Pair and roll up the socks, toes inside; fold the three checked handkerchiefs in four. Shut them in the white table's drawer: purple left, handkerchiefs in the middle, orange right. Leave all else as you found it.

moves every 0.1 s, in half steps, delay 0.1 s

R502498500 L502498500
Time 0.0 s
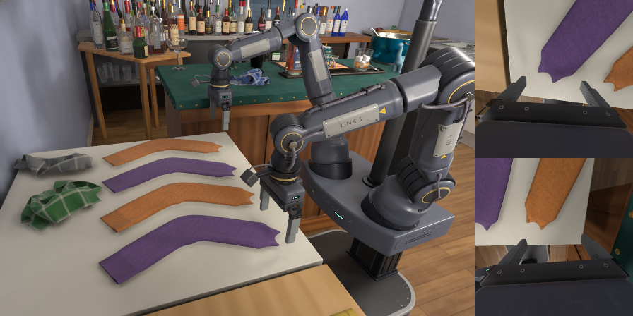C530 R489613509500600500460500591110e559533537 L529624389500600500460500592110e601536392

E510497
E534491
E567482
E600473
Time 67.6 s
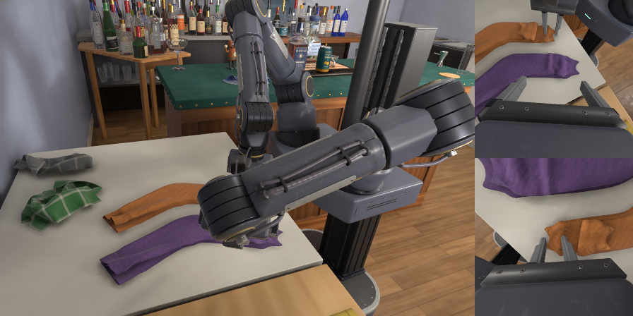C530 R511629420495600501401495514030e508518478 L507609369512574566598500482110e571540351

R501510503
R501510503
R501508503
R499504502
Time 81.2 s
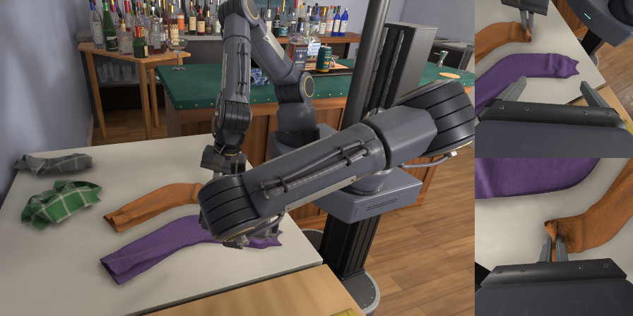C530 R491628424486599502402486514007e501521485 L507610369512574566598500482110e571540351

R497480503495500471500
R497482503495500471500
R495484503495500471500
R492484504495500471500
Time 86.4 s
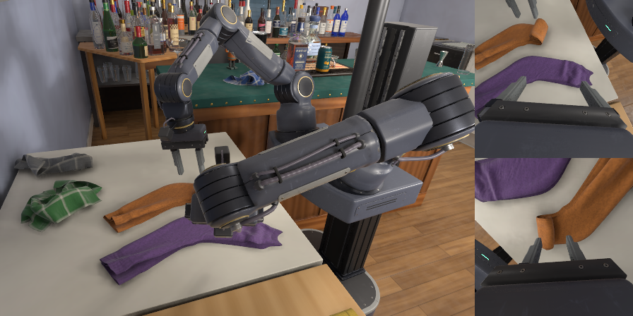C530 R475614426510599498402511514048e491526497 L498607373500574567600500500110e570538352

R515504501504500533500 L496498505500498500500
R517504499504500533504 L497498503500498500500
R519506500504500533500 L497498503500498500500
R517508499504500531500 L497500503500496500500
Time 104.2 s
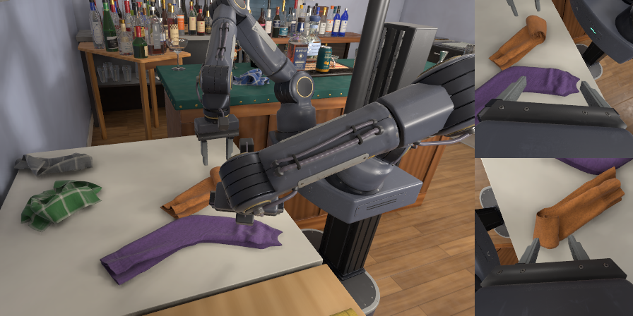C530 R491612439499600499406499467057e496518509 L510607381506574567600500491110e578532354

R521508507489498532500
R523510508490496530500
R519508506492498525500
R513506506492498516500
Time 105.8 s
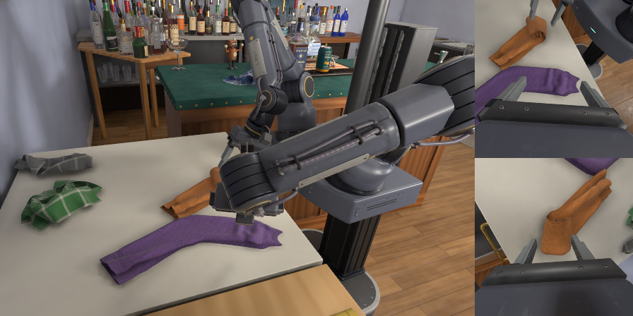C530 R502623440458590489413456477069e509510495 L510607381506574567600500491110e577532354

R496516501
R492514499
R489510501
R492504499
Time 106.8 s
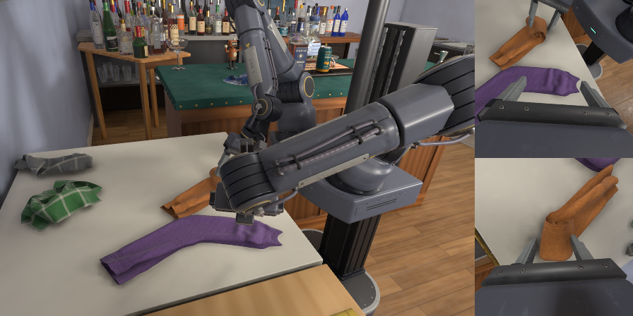C530 R499627440458590489413456477066e507513492 L510607381506574567600500491110e578532354

R496502501
R496504501499500502471
R496504501e488508498
R496502501500500500490e489506501
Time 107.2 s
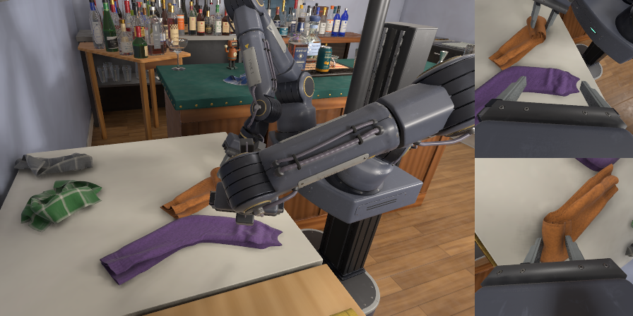C530 R498628440457590489413456477037e506514492 L510607381506574567600500491110e578532354

R494502500
R496502499500500500490
R496502501
R496502501500500500491
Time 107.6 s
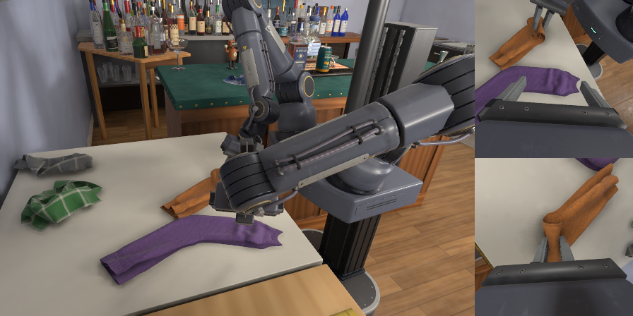C530 R497628439458590489413456477019e505514491 L510607381506574567600500491110e577532354

R496502501
R496504501500500500494
R496504501500500500494
R496504501498500499495
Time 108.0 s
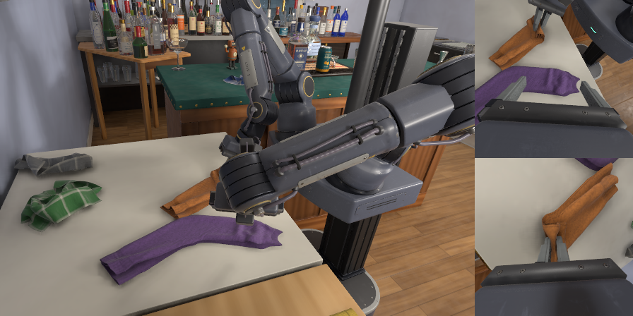C530 R496629439457590489413456477010e504515491 L510607381506574567600500491110e577532354

R497504501498500499495
R499502502500500500495
hold
R499502502
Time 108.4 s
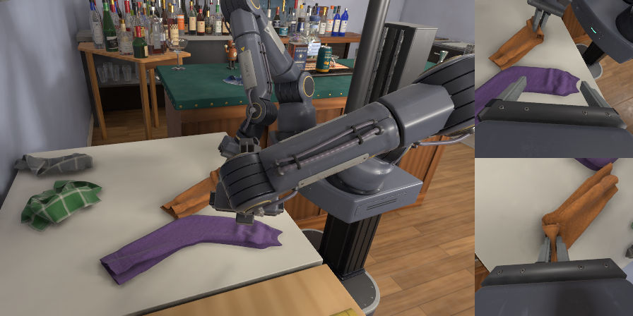C530 R495629439457590489413456477010e504515491 L510607381506574567600500491110e577532354

hold
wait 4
R510502508501500498500 L503498503
R523502512502500494500 L506498502500496500500
R537502517501500490500 L508498501500492500500
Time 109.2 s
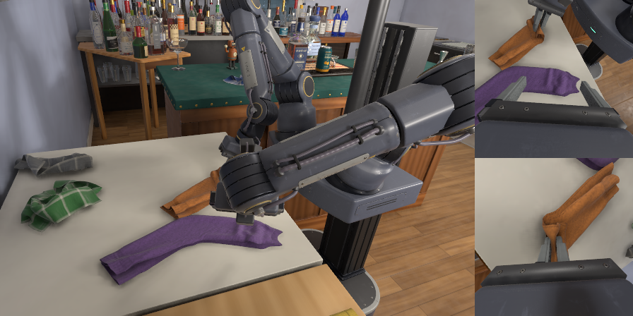C530 R497629440459590489413457476010e504514491 L510607381505574567600500492110e578532354

R546500520502498488500 L513498500500490500500
R551500519504498487500 L515498501498490499500
R551500519505498485500 L515498501498490499500
R551496519504498482500 L518498498500486500500
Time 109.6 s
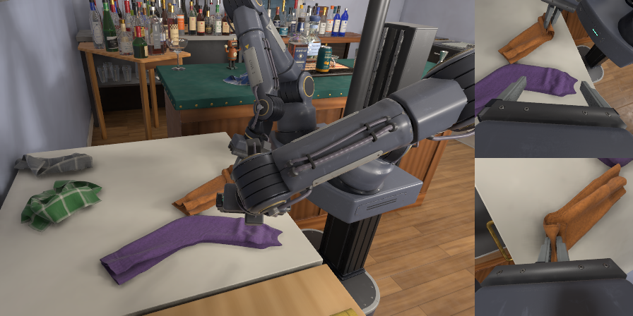C530 R507629443467594491410466474010e506513493 L513607381500574567600500500110e582529355

R550494521505498479500 L523498499500484500500
R539492515508496475500 L527498501500482500500
R526488511509496473500 L530498499500480500500
R511484504509494473500 L530500499500480500500
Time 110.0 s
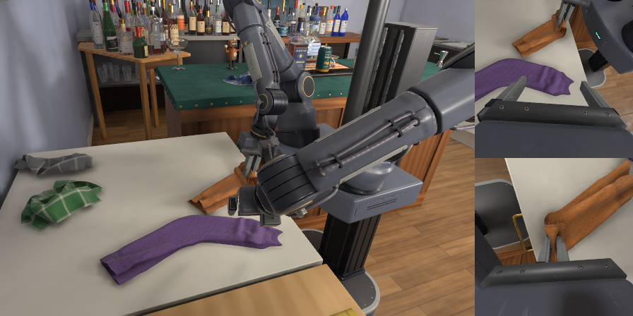C530 R514627446480598495406480471010e505512497 L518607381492574567599500511110e588526356

R502482501509490473500 L529498501500482500500
R496480499508488475500 L525498500500484500500
R492480497508488475500 L523498501500484500500
R491480495510488476500 L524500504500484500500
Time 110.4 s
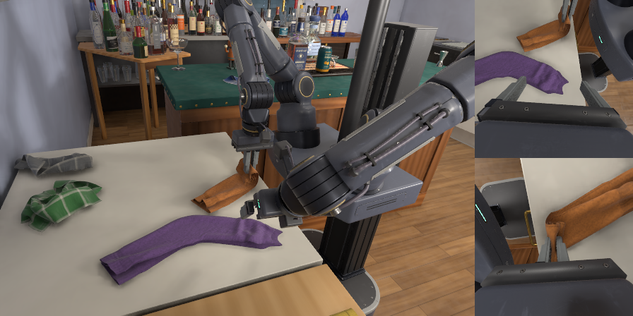C530 R514623445502600501407502463010e498517505 L524607380482574565596500526110e597520361

R490480492510486476500 L521498505500486500500
R486482491510484478500 L520498504500486500500
R484484490510484478500 L518498504500486500500
R483490488511484479500 L515498505500488500500
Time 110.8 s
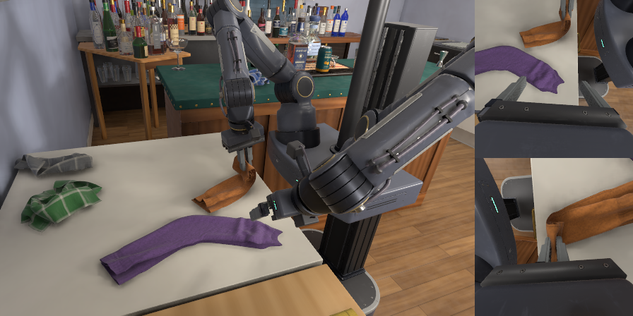C530 R511619443518598510413520454010e491523505 L528607381475574562593500537110e601516366

R484494486511484479500 L513498506500490500500
R482498485513484481500 L511498506500490500500
R480500485515486482500e472550463 L513498506500490500500
R482502485515486482500 L511498506500490500500
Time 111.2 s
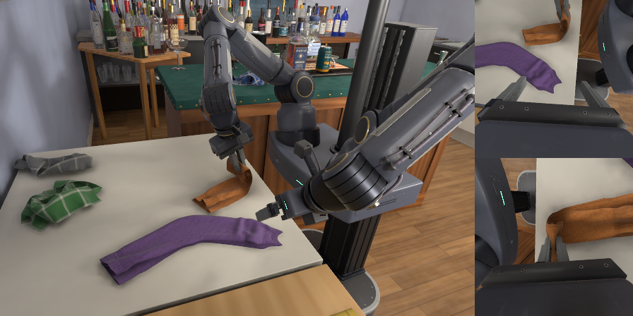C530 R507618440529594520422535448010e487529501 L530607381471574561590500543110e603514368

R482502485515484482500 L509500505500492500500
R480502483515484482500 L505500504500492500500
R480504483515486482500 L503498503500494500500
R484510486514488484500
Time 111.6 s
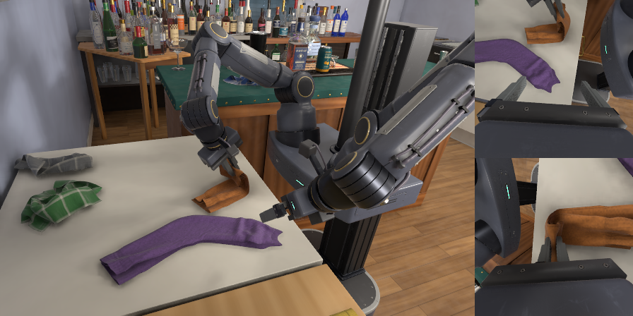C530 R502619435540585535436553445009e483542488 L531608382467574559587500549110e605512371

R485516487511488485500 L501498503
R485520487511488487500
R487520489510490489500
R490518492509492492500
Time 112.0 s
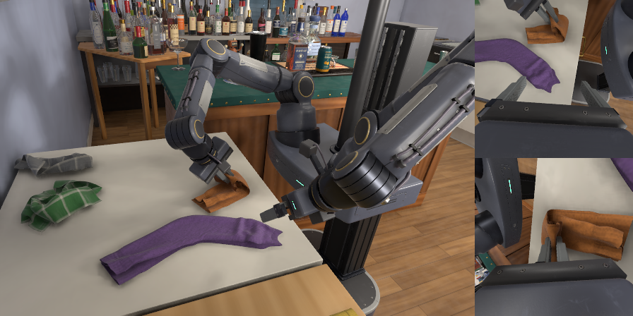C530 R499623432545577546446564445009e483552479 L531607382467574559587500549110e605512371

R495512496506496494500
R498506499503498497500
hold
hold
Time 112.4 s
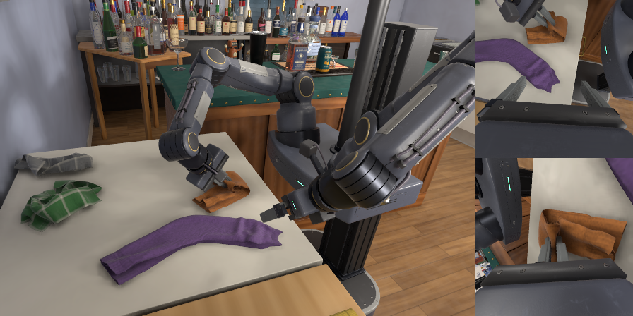C530 R498625431546574549449567446009e483555476 L531607382467574559587500549110e605512371

R505496504
R509496505
R513496504
R517496506
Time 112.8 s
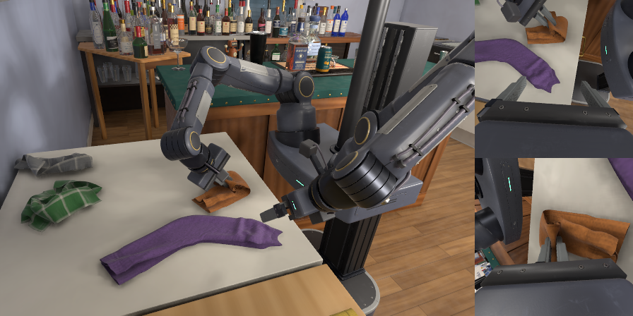C530 R500625432545575549449567446009e483554476 L531607382467574559587500549110e605512371

R520498504501502498500
R517502506501504498500
R513504504500504500500
R509502503500504500500
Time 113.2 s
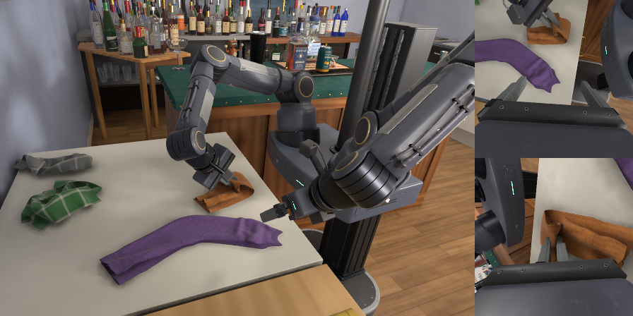C530 R503625432547574548448567447009e483553477 L531607382467574559587500549110e605512371

hold
R501500503
hold
hold
R503496505500500500510
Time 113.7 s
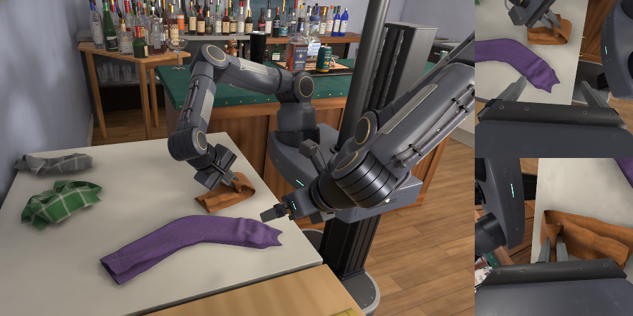C530 R504625432547574547447567448009e483553477 L531607382467574559587500549110e605512371

R504494506500500500515
R504494506
R504496506
hold
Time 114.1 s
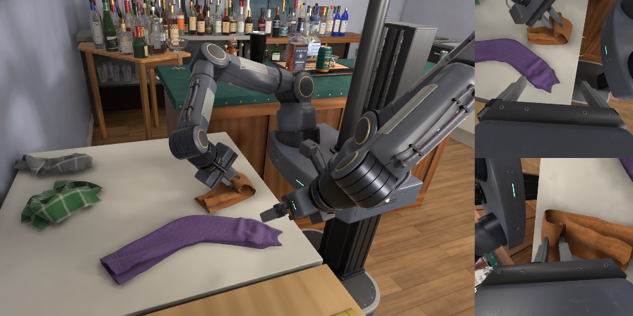C530 R504624433547574547447567448024e483552478 L531607382467574559587500549110e605512371

R503498503
hold
R501498503
hold
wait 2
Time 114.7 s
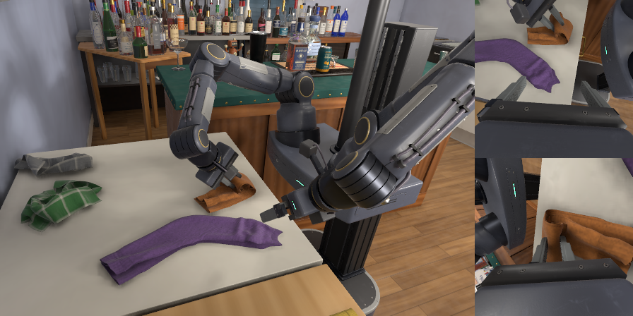C530 R504624433547574547447567448024e483552478 L531607382467574559587500549110e605512371

R496498499
R494496494
R491494490
R487490489
R484488486
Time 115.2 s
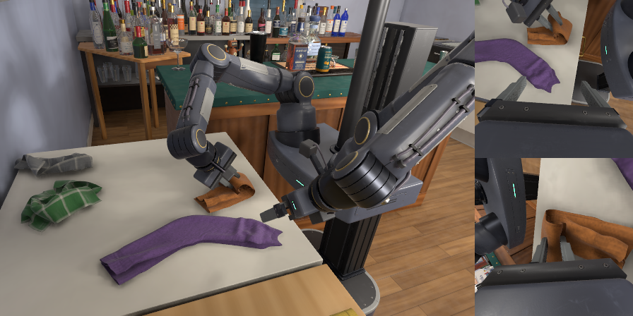C530 R503623431547574547447567448024e483553477 L531607382467574559587500549110e605512371

R484484484500500500506
R482480484
R480474483497500501512
R489474490491500508500
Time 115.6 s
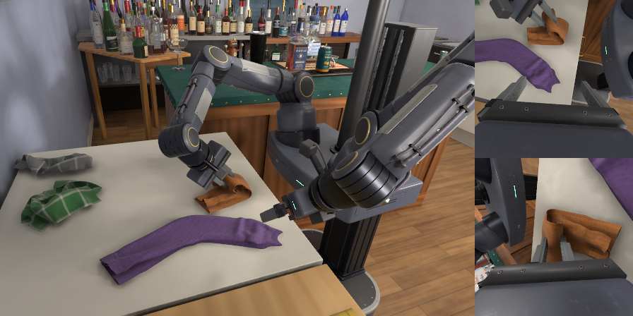C530 R498620428547574547447567448024e485553473 L531607382467574559587500549110e605512371

R499474497484500516514
R504476506478500522500
R508480509477500524505
R509482511477500524500e501450553
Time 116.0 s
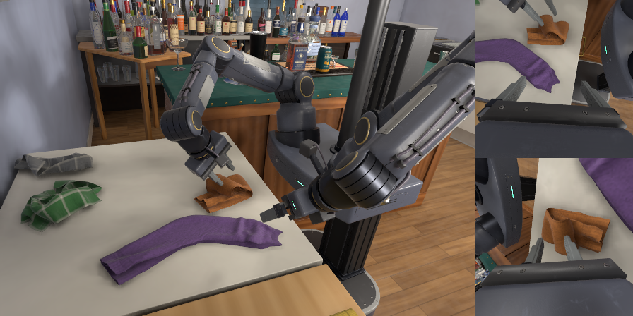C530 R498615427539583539441556442041e485546478 L531607382467574559587500549110e605512371

R509484511478500522504
R511486512476500521500
R512488515476500521505
R512492515478500522500
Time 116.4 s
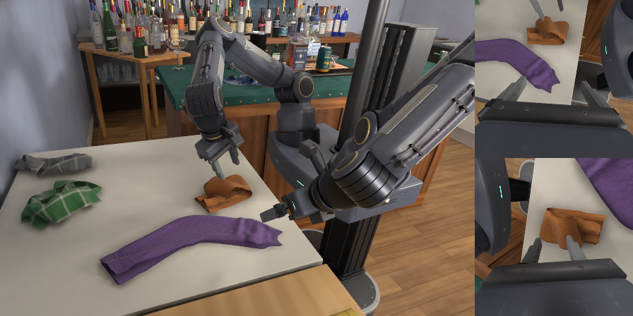C530 R500612429522595522432531433055e487532493 L531607382467574559587500549110e605512371

R513494513478500522504
R513498513478500522500
R514502515477500524504
R514504515477500524500
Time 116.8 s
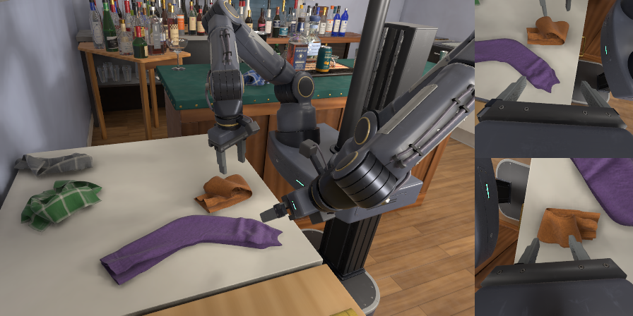C530 R503611431505600505429507430063e492523502 L531607382467574559587500549110e605512371

R513506517478500522503
R515508518478500522500
R517510518478500522500
R516510516482500517500
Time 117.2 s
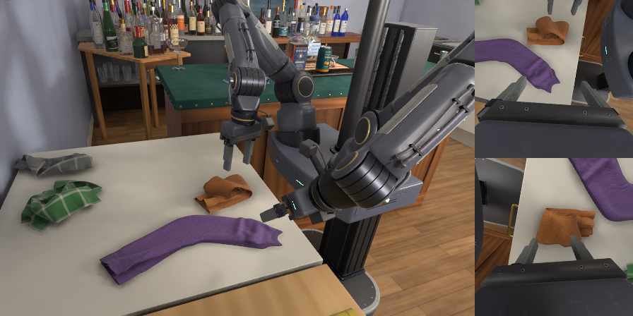C530 R506613435487599488430483431066e500515508 L531607382467574559587500549110e605512371

R511506512488500511500
R504502506494500506500
R501500503497500503503
R501500503500500500500
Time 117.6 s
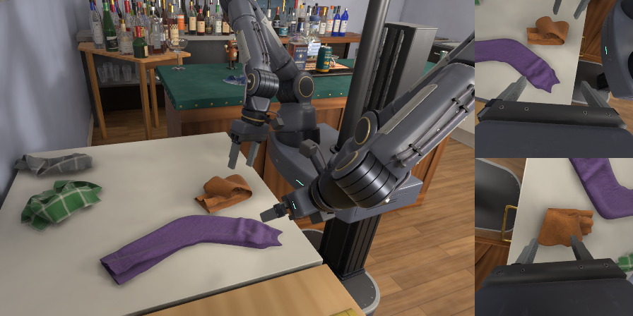C530 R508614436480596481432472432066e502512509 L531607382467574559587500549110e605512371

hold
hold
hold
hold
R492502493497500501500
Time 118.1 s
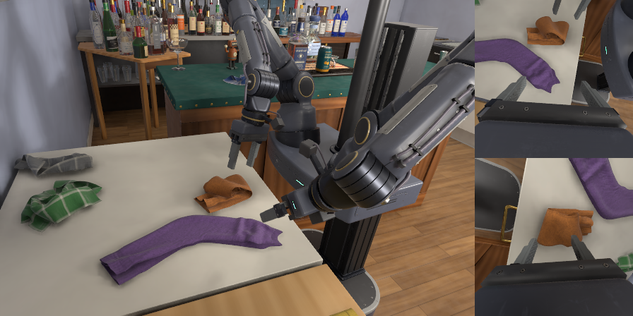C530 R508614436480596481432472432069e502512509 L531607382467574559587500549110e605512371

R484506484496500505500
R476510477494500506500
R470510471491500508500e485516482
R471516473491500508500
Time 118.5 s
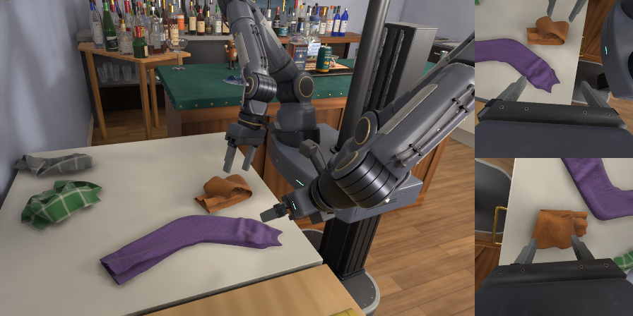C530 R503616431476594477433467434069e500515506 L532607382467574559587500549110e605512371

R477518480494500506500
R486518485496500505500
R492518491
R495520496
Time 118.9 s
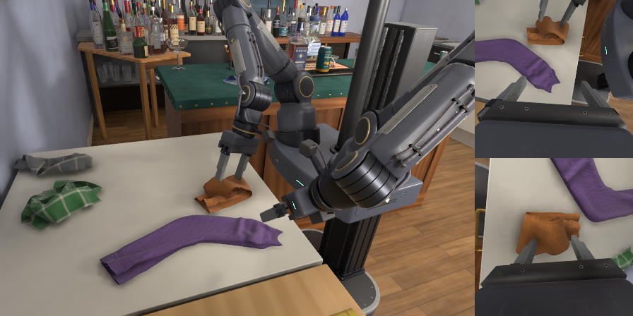C530 R499620428473593474434463435069e498517503 L531607382467574559587500549110e605512371

R494518498
R498514499
R500508500
R501504503
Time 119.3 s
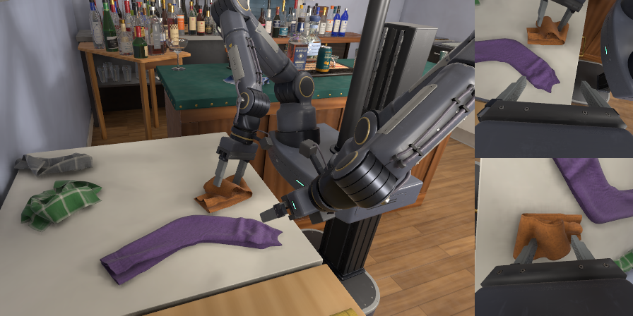C530 R498624427473593474434463435069e496519499 L531607382467574559587500549110e605512371

R501502503
hold
hold
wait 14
R499500502498500499489
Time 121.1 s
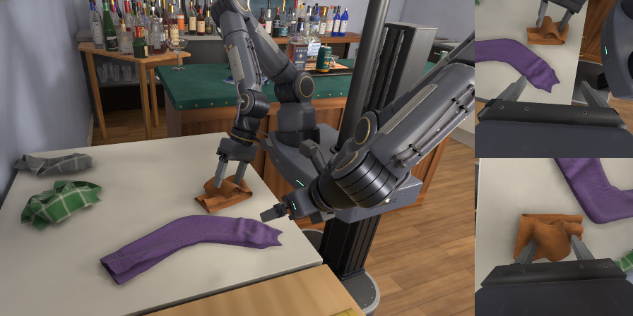C530 R498625427473593474434463435069e496519499 L531607382467574559587500549110e605512371

R499502502498500499480
R499502502
R500502500500500500478
R500504500
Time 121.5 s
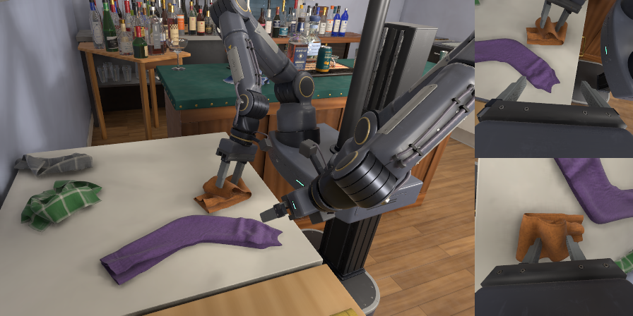C530 R498625427474593474434463435042e496519499 L531607382467574559587500549110e605512371

R500504500499500502490
R500502500
R500502500500500500490
R500502500
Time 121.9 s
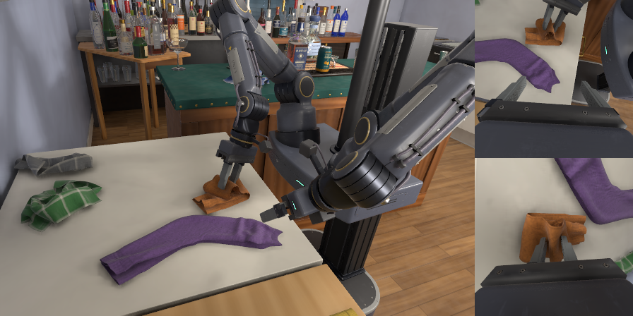C530 R498626427473593474434462435022e496520498 L531607382467574559587500549110e605512371

R499502502500500500490
R499502502
R500504500500500500495
R498504499500500500495
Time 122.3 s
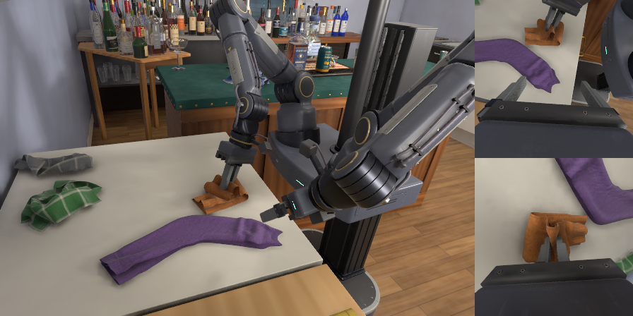C530 R498627426473593474434463435009e496520498 L531607382467574559587500549110e605512371

R497504501
hold
hold
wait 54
R501492503503500497500
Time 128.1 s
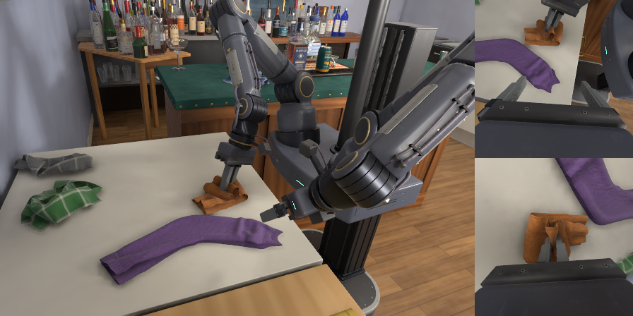C530 R497627426473593474434463435009e495521497 L531607382467574559587500549110e605512371

R504482506506500494500
R508472509512500489500
R511466512516500484500
R515468513519500481500
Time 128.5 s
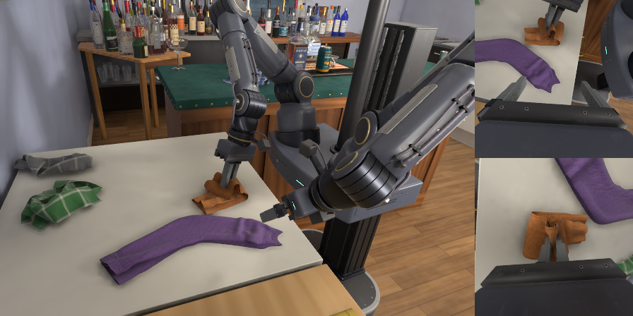C530 R498623427479596480432471433009e495520501 L531607382467574559587500549110e605512371

R518472516520500479500
R521476520520500479500
R520480522520500479500
R522484522522500480500
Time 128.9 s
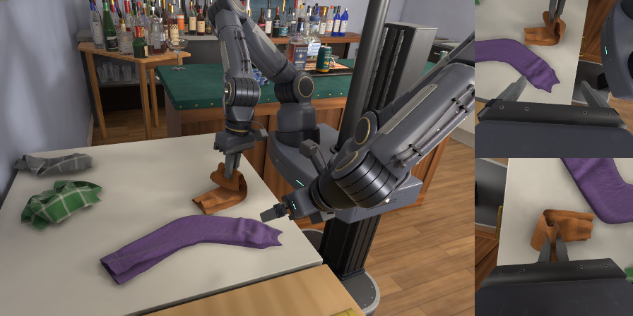C530 R502617431494600494429491430009e493522502 L531607382467574559587500549110e605512371

R522486522522500478500
R522490522520500477500
R520496522520500479500
R519498519522500480500
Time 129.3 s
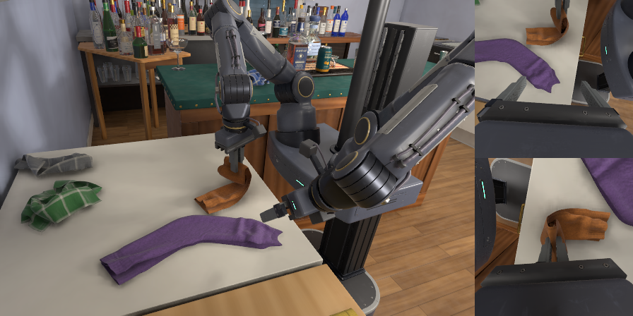C530 R506615435510599509430513430008e491525500 L531607382467574559587500549110e605512371

R517500518522500478500
R515504518522500480500
R514506515520500479500
R511506512516500484500
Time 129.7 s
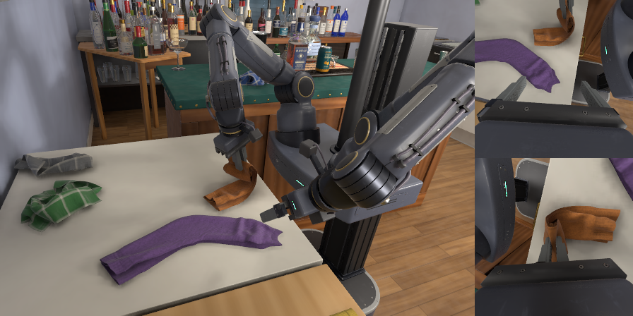C530 R510615438524594525433535434008e488531495 L531607382467574559587500549110e605512371

R508504509512500489500
R506502506506500494500
Re494510500
hold
